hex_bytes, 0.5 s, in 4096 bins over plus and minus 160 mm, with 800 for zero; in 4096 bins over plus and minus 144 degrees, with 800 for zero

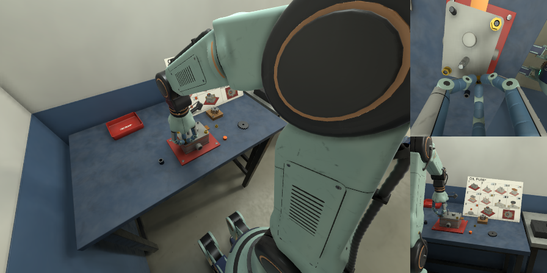R -80 456 379, 0 100 6, 31 5 -95, 9, tips 0 -13 146, 11 6 145, -11 7 145. Camera 554, 0 76 65, 100 0 0

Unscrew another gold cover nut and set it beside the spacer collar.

80B7F874D7FD806B69DDC8007B88108328258117CE814812
